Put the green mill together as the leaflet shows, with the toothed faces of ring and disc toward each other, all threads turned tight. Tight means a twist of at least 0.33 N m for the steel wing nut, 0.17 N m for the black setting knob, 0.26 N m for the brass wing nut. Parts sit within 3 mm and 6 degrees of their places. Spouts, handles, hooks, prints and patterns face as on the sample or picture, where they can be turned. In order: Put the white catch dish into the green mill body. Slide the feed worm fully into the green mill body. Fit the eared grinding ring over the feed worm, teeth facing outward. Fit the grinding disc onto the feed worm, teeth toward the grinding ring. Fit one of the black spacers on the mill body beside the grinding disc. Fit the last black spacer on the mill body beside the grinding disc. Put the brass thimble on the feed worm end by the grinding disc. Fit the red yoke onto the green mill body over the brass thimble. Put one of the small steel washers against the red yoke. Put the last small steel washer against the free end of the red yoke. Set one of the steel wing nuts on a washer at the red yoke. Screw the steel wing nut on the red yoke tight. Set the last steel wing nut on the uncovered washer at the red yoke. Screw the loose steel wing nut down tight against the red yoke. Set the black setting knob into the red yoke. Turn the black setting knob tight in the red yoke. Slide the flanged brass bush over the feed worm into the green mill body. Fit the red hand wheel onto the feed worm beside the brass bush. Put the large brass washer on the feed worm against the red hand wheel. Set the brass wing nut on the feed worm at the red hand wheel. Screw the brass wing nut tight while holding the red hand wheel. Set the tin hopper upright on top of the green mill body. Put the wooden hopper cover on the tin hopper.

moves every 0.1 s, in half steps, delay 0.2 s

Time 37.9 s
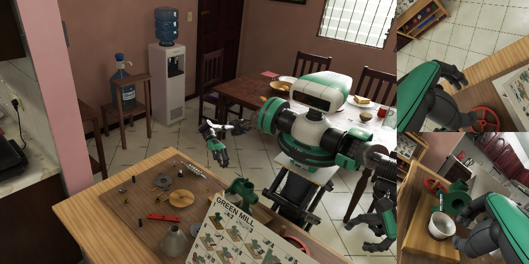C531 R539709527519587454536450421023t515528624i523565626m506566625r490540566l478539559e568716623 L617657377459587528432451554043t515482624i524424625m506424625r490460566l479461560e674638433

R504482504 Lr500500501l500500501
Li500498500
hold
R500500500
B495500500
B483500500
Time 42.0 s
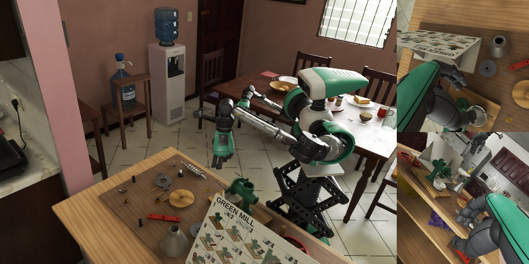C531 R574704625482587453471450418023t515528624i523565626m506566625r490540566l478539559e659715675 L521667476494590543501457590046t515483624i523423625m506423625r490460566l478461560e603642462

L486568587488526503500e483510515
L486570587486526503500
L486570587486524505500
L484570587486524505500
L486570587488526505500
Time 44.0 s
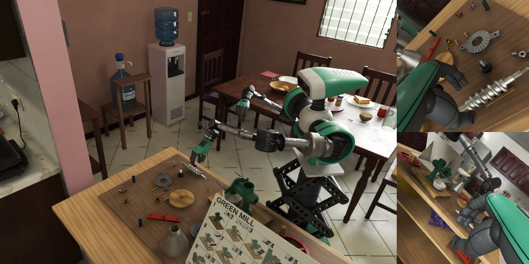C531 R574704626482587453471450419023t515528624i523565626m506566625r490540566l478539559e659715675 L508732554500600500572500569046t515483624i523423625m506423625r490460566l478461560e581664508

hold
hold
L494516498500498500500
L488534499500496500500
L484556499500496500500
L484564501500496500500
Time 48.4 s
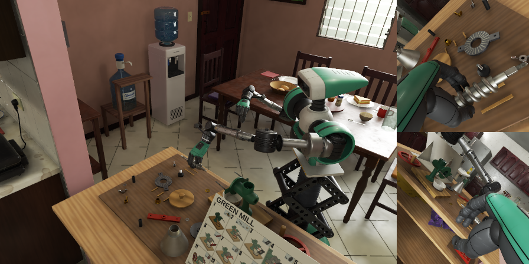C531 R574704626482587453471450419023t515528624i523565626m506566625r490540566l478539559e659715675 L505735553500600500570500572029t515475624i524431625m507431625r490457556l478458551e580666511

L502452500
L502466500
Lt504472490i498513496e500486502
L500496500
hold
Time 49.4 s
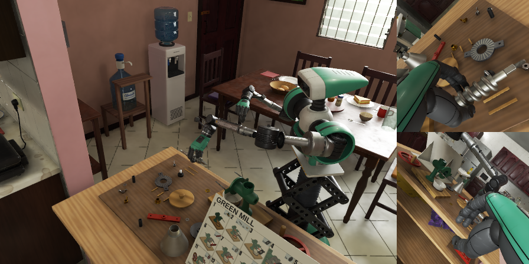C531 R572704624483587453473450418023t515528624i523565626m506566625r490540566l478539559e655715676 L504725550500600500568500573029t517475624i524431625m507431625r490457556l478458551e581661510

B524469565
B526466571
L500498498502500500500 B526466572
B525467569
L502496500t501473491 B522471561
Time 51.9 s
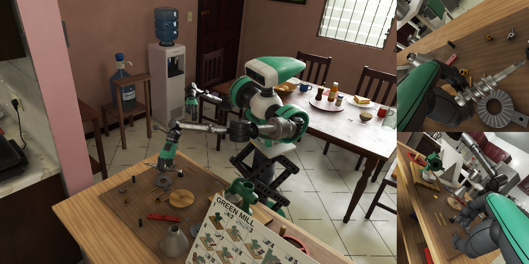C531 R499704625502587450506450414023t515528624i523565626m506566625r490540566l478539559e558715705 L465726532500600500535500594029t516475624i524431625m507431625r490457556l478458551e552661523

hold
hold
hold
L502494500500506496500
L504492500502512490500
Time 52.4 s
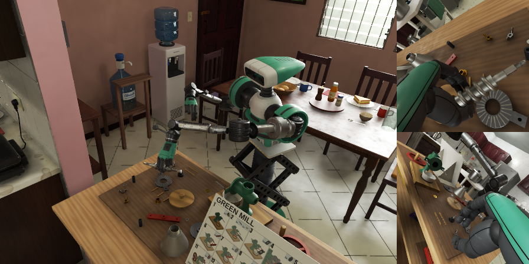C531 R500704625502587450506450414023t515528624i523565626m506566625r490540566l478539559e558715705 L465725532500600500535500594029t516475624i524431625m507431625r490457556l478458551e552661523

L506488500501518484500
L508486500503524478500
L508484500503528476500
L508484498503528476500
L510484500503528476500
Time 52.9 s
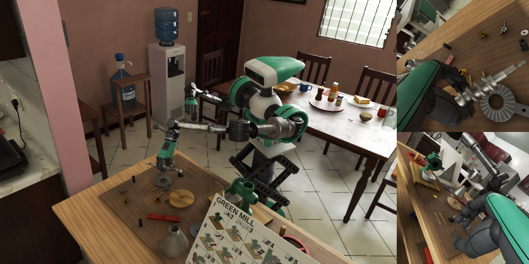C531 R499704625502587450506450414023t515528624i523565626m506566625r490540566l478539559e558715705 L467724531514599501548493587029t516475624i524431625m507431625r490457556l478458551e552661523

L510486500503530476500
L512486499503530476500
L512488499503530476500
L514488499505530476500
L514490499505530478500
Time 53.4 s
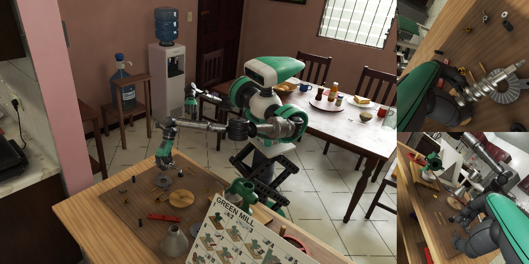C531 R499704625502587450506450414023t515528624i523565626m506566625r490540566l478539559e558715705 L470720531537593496568476570029t516475624i524431625m507431625r490457556l478458551e551661525

L516490499505530478500
L518490499507530478500
L520492499507532480500t500473491m498515495
L520492497507532480500e502494496
L522494499507532480500e502494496
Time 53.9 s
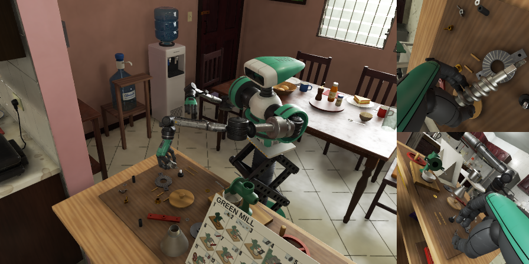C531 R499704626502587450506450414023t515528624i523565626m506566625r490540566l478539559e558715705 L475718530553584488577458548029t516475624i524431625m506431625r490457556l478458551e551661526

L522494499507532480500e504494496
L524496499509532482500
L526496497509532482500
L528496497509532482500
L528498499511532481500
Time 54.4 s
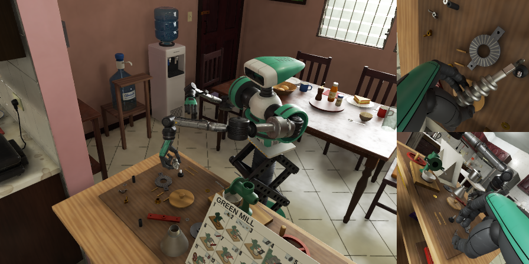C531 R499704626502587450506450414023t515528624i523565626m506566625r490540566l478539559e558715705 L481717529562575477579442521029t516475624i523431625m505431625r490457556l478458551e552660523

L530498499511532481500
L530498499511532481500
L530498497511532483500
L530498497513532483500
L530498497513532483500
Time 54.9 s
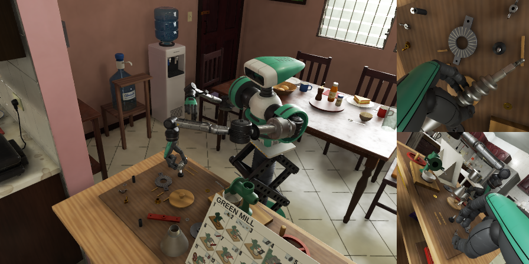C531 R499704626502587450506450414023t515528624i523565626m506566625r490540566l478539559e558715705 L488717528565568466571430496029t516475624i523431625m505431625r490457556l478458551e554661518

L530498499513532485500
L532498499513532485500
L532496499515532485500t499473491i499514496
L532496499515532487500e513498477
L530498497516532489500e517496475
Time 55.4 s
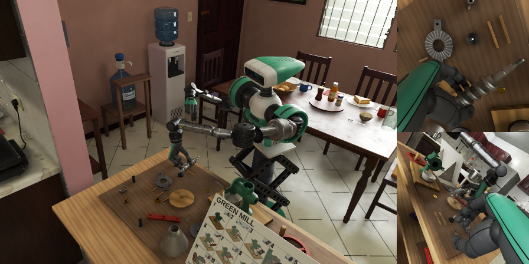C531 R499704625502587450506450414023t515528624i523565626m506566625r490540566l478539559e558715705 L496717527562564455556423468029t516474624i523431625m505431625r490457556l478458551e557662512

L532496497516534489500
L532496497518534489500
L532496497518532489500
L530498497518532489500
L530496499518532491500
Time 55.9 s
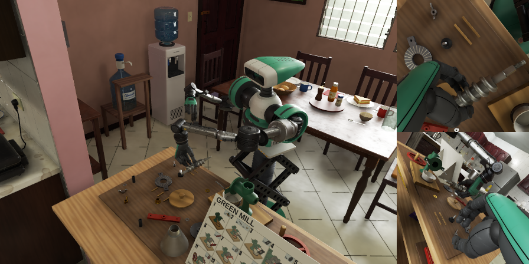C531 R499704626502586450506450414023t515528624i523565626m506566625r490540566l478539559e558715705 L504717526552566446533426441029t514474624i524431625m505431626r490457556l478458551e562663505

L532496497520532491500
L532496497520532491500
L530496497520532491500
L528496497520532493500e517502481
L528496497522530493500t502474491m500516494e519500481
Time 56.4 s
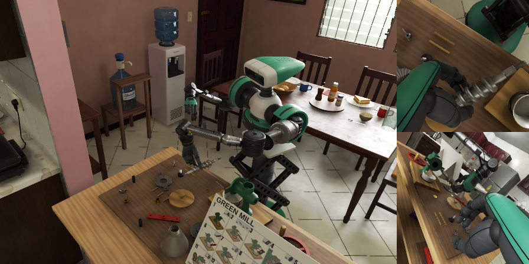C531 R499704625502587450506450414023t515528624i523565626m506566625r490540566l478539559e558715705 L512717525541572444507436423029t514474624i524431625m505431626r490457556l478458551e566665499

L528496497522530495500
L526494495520532495500
L526496495520532495500
L524496495522532495500
L522496497522530497500
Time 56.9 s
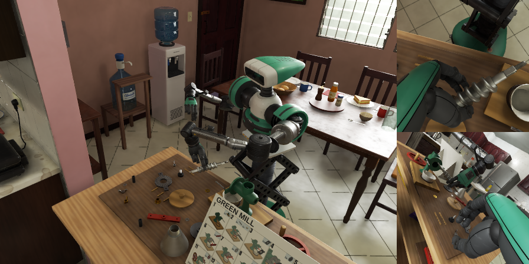C531 R500704625502587450506450414023t515528624i523565626m506566625r490540566l478539559e558715705 L518717524528581448481451415029t514474624i524431625m505431626r490457556l478458551e572666494

L522496497522530497500
L522496495522530497500
L520494495524530499500t503474491
L518494495524530501500e515502487
L516496495524530501500e517492487
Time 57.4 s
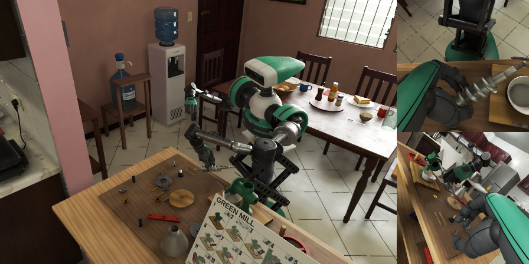C531 R499704625502587450506450414023t515528624i523565626m506566625r490540566l478539559e558715705 L523717523518589458459467415029t514475624i524431625m505431626r490457556l478458551e576669490

L514496495524530499500e512486491
L514496495524530501500e514494491
L514496495524528501500e514504491
L514496495524528501500e514506491
L514496493524528501500e510498494
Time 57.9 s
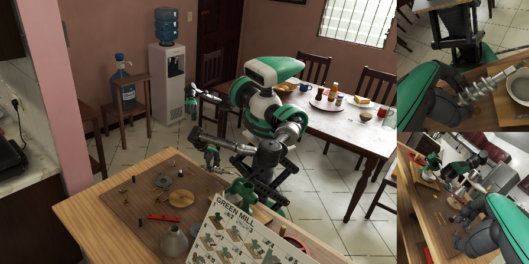C531 R499704626502587450506450414023t515528624i523565626m506566625r490540566l478539559e558714705 L526717522507597475437485424029t515475624i524431625m505431626r490457556l478458551e581668488

L512496495524526501500e510490494
L510496498518522501500e506492496
L506498498514516501500e504500498
hold
L502496500
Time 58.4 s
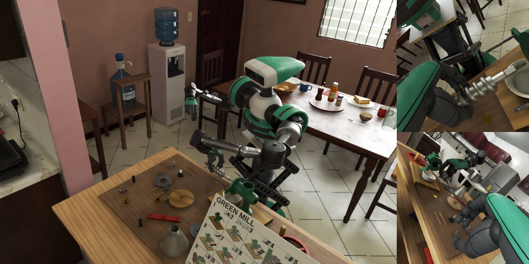C531 R499704625502587450506450414023t515528624i523565626m506566625r490540566l478539559e558715705 L529717522502600495421498439029t515475624i524431625m505431626r490457556l478458551e583668486

L502498500498500498500
hold
hold
L520502493500500502500
L537506482500500504500
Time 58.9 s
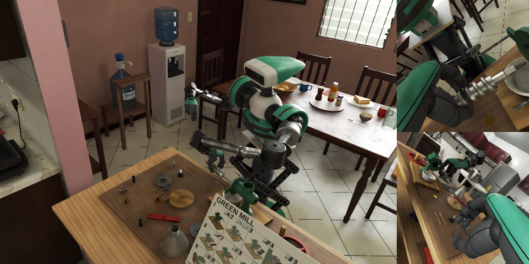C531 R499704625502587450506450414023t515528624i523565626m506566625r490540566l478539559e558714705 L529717522502600495420499440029t515475624i524431625m505431626r490457556l478458551e583668486

L548506464
L548500452t503473491
L542498450
L532498458500500500500
L517498477
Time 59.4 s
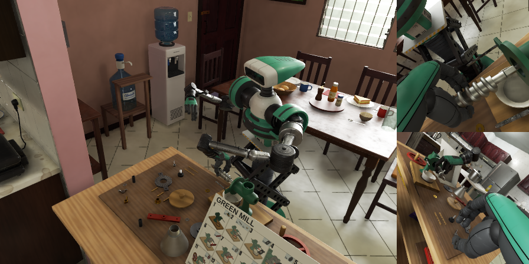C531 R500704625502587450506450414023t515528624i523565626m506566625r490540566l478539559e558714705 L540719513500600495420497440029t515475624i524431625m505431626r490457556l478458551e595669480

L508496494
hold
hold
hold
hold
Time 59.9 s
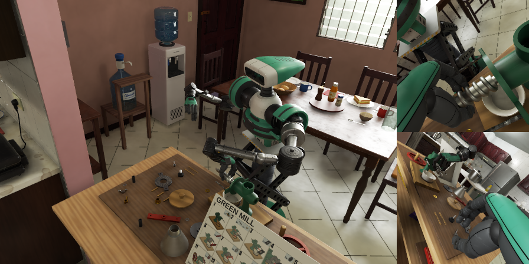C531 R499704625502587450506450414023t515528624i523565626m506566625r490540566l478539559e558714705 L542719510500600495420497440029t515475624i524431625m505431625r490457556l478458551e599669479

L504498494
L509498486500502500500
L515496481500502502500
L517496479e524492493
L517498477e520492495
L519498475
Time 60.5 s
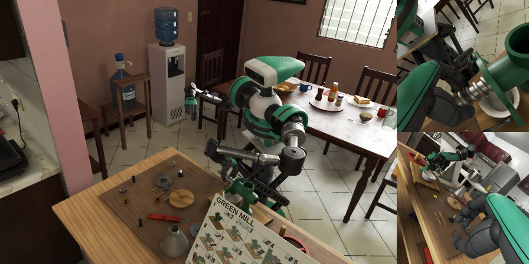C531 R499704625502587450506450414023t515528624i523565626m506566625r490540566l478539559e558715705 L544719506499600496420496441029t515475624i524431625m505431625r490457556l478458551e602668478

L521496475
L519498475
L511498483
hold
hold
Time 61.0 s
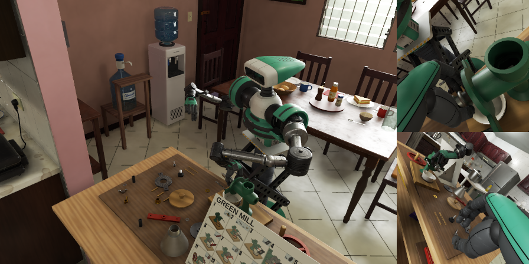C531 R500704625502587450506450414023t515528624i523565626m506566625r490540566l478539559e558714705 L549719500499600496420496441029t516475624i524431625m505431625r490457556l478458551e607668477

L500496502
hold
hold
hold
L500496502
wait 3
Lt500486497i499507498m500508497
Lt500499500i500501500m500501500
Lt500501500i500499500m500499500
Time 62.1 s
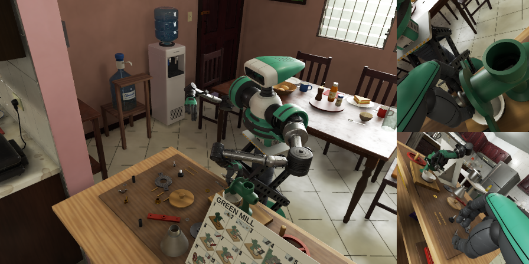C531 R500704625502587450506450414023t515528624i523565626m506566625r490540566l478539559e558714705 L549719500499600496420497441030t516476624i523431625m505431625r490457556l478458551e607668477

L500498500t500501500i500498500m500498500
Lt500501500i500498500m500498500
Lt500502500i500497500m500498500
Lt500506500i500494500m500494500r500502504l500501503
Li500494500
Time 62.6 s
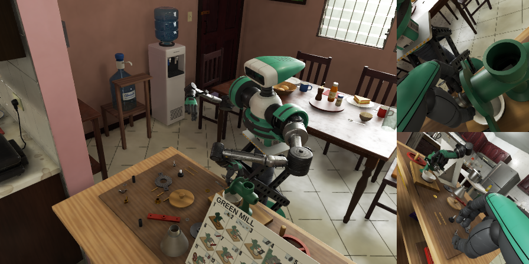C531 R500704626502587450506450414023t515528624i523565626m506566625r490540566l478539559e558714705 L549719500499600495420496441035t516478625i524428625m505428626r490457556l478458551e607668477

Li500497500m501497499r500502507l501502506
Lt500501500i500501500l501501503
Li500501500r500500504l500500503
Lr500500502l500500502
Lr500500502
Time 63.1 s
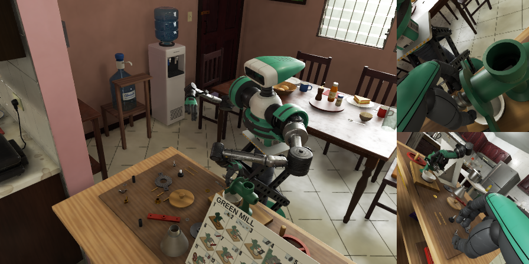C531 R500704626502587450506450414023t515528624i523565626m506566625r490540566l478539559e558714705 L549719500499600495420496441044t515483625i524424625m506424625r490459564l478460558e607668477

Lr500500502
Ll501500501
L496500508
L487500521
L476498535494500496500l500501501
L464498546485500489500e435490517
L462498550479500485500e423478524
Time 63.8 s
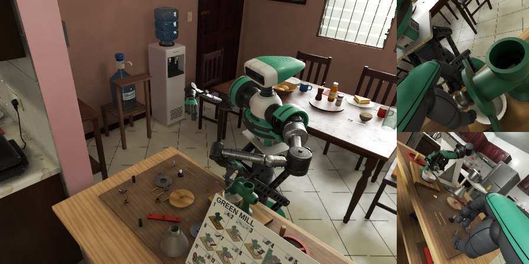C531 R500704625502587450506450414023t515528624i523565626m506566625r490540566l478539559e558714705 L546719504500600494420496441044t515483625i524424625m506424625r490459566l479461559e603668478

L468496544477500483500e427470527
L478496533479500485500e441472527
L485498523483500489500e457480522
L493500512490500494500e473486515
hold
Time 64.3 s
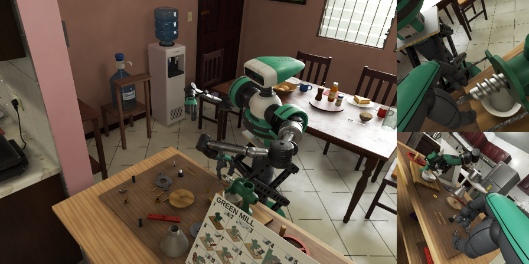C531 R499704626502587450506450414023t515528624i523565626m506566625r490540566l478539559e558715705 L540718513513597478419497441044t515483625i524424625m506424625r490459566l478461560e586662485

L498498500500500500500
L500500500
hold
L502504502t500494500i500505500m500505500
L502510504t500488500i500511500m500511500e500498500
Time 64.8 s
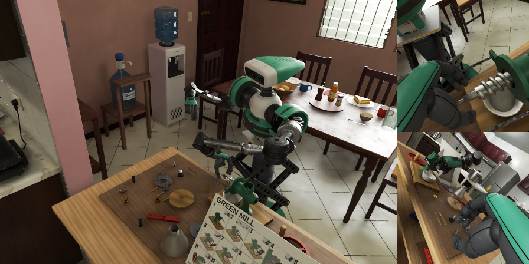C531 R500704625502587450506450414023t515528624i523565626m506566625r490540566l478539559e558714705 L539718514514596475419497441044t515483625i524424625m506424625r490459566l478461560e585662485

L502512504t500492499i500508500m500508500e496494502
Lt500495499i500502500m500502500l501500499
Lt500499500i500502500m500501500l501500500
Lt499498500i500504500m500503500
Lt499500500i500501500m500501500
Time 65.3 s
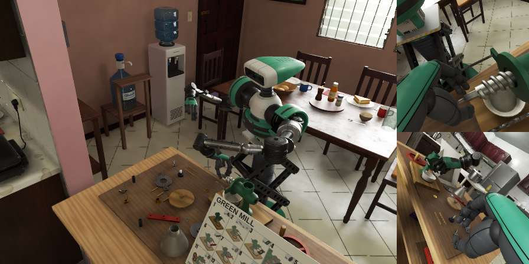C531 R499704626502587450506450414023t515528624i523565626m506566625r490540566l478539559e558715705 L539720514514596475419497441026t516473624i524432625m506432625r490459566l479461559e585661486

Lt500496499i500502499m500502499
Lt500496500i500505500m500504500
Li500504500
Lt500498501i500504501m500504501
Lt500497500i500505500m500504500
